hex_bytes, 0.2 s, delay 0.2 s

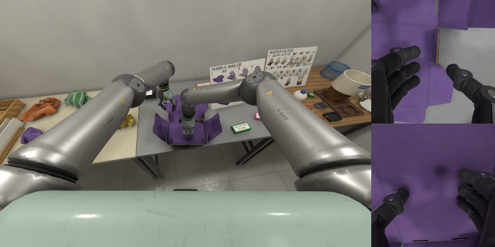R 16 711 424, 0 100 -1, 1 -1 -100, 66, tips 0 -43 145, 23 41 147, 0 41 146, -23 41 146. L -112 629 549, 7 99 -13, -100 7 0, 35, tips 0 27 145, 23 -25 147, 0 -25 147, -23 -25 146. Base. Head 0 56. Camera 1551, 0 83 56, 100 0 0

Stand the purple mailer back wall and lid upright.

8028028188008008007DA80080080080080080080080080080080080080181C9158357FE809CF18007E680080081A80080082680080081A800800800800800800
